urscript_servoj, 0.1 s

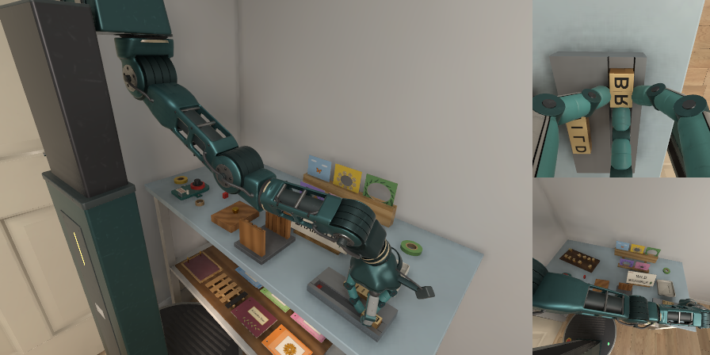R joints 90 54 38 33 -69 122, 136 -602 36, 0 0 -100, -79 61 0, 16, tips 0 -20 152, 17 10 153, -8 4 152. Torso joints 631. Camera -330 -689 538, 72 55 -42, 62 -79 2
servoj([1.5696, 0.9421, 0.6635, 0.5762, -1.1996, 2.1240])
rq_move(227)
set_thumb([0.000, -0.020, 0.152])
set_index([0.017, 0.010, 0.153])
set_middle([-0.008, 0.004, 0.152])
set_torso([0.631])

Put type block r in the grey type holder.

rq_move(252)
set_thumb([0.000, -0.019, 0.152])
set_index([0.016, 0.010, 0.153])
set_middle([-0.007, 0.004, 0.152])
